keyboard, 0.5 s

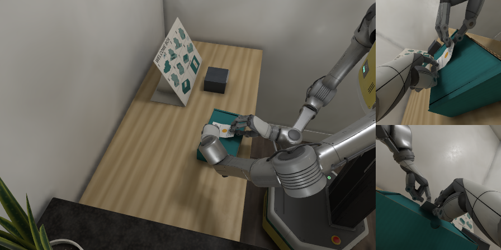R 196 927 785, -81 53 26, -49 -85 21, 0, tips 18 45 133, 24 58 135, 6 58 134, -11 57 131. L 85 959 746, -19 93 31, -21 27 -94, 0, tips 27 -86 102, 31 -121 130, 5 -44 70, -11 -41 64. Base. Camera 1806, 0 75 66, 100 0 0

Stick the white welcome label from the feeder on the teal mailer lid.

R> a4 r3 w3 k4 l10 thumb 4 -6 2 index 1 4 1 middle 0 4 1 ring 0 1 0 L> f3 index -1 3 0
